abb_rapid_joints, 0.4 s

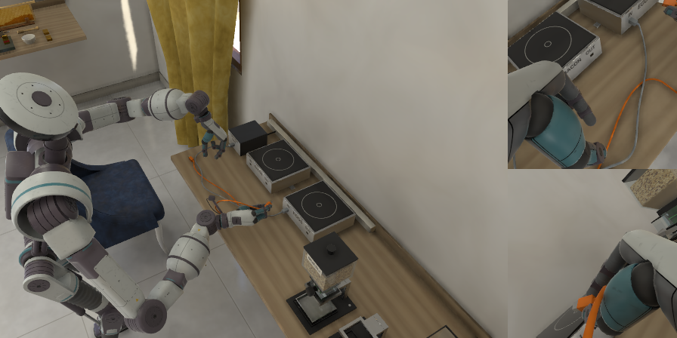R joints 43 31 -48 104 -55 -63 150, 798 -147 133, 94 30 -18, 35 -85 40, 1, tips 19 43 153, 24 73 155, 9 56 78. L joints 69 47 -42 109 69 -89 37, 663 191 181, -36 -17 -92, -92 24 31, 15, tips 21 -33 154, 23 -83 155, 9 -54 93. Torso joints 506. Base. Camera 328 -1290 1561, 24 67 -70, 94 -34 0
T_ROB_R: MoveAbsJ [42.6,31.5,-47.6,104.3,-54.9,-63.2,150.4], vmax, fine, tool0;
T_ROB_R: g_MoveTo 1.0;
T_ROB_R: Set_thumb [19.2,43.0,152.7];
T_ROB_R: Set_index [23.9,72.8,155.1];
T_ROB_R: Set_middle [8.6,55.9,78.1];
T_ROB_L: MoveAbsJ [68.6,47.4,-41.6,108.5,69.0,-89.3,37.5], vmax, fine, tool0;
T_ROB_L: g_MoveTo 15.5;
T_ROB_L: Set_thumb [21.2,-32.7,153.5];
T_ROB_L: Set_index [23.0,-82.8,155.1];
T_ROB_L: Set_middle [8.8,-54.3,93.0];
Set_torso [506.3];
Set_base [0.0,0.0,0.0];

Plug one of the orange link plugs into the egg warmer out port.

T_ROB_R: MoveAbsJ [44.4,30.6,-41.4,98.8,-38.1,-66.0,147.9], vmax, fine, tool0;
T_ROB_R: g_MoveTo 0.0;
T_ROB_R: Set_thumb [25.3,74.7,139.4];
T_ROB_R: Set_index [30.7,38.6,139.3];
T_ROB_R: Set_middle [8.6,55.9,78.0];
T_ROB_L: MoveAbsJ [68.6,47.4,-41.6,108.4,69.0,-89.3,37.4], vmax, fine, tool0;
T_ROB_L: g_MoveTo 15.1;
T_ROB_L: Set_thumb [21.4,-32.3,153.5];
T_ROB_L: Set_index [22.9,-82.7,155.0];
T_ROB_L: Set_middle [8.8,-54.4,93.1];
Set_base [0.1,0.0,0.0];
